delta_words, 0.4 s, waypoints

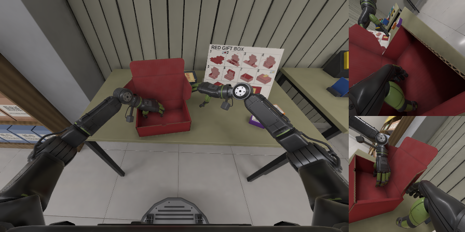R 107 430 488, -39 88 27, -73 -47 50, 70, tips 15 4 125, 20 88 126, 4 89 125, -13 90 122, -27 92 108. L -118 535 472, -3 96 27, -99 1 -17, 70, tips 15 -4 125, 21 -90 125, 4 -89 125, -12 -89 122, -28 -91 108. Base. Head 0 49. Camera 1333, 0 75 66, 100 0 0

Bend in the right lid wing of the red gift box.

R left 1 up 1 near 64 tipnear 3 ccw 3 tipright 6 open 1t500501500i502502499m500500500r500501500l500499501 L left 2 down 10 tipnear 1 close 1t501498500i501497500m500500500r500500500l500500500 B500500500 E501500
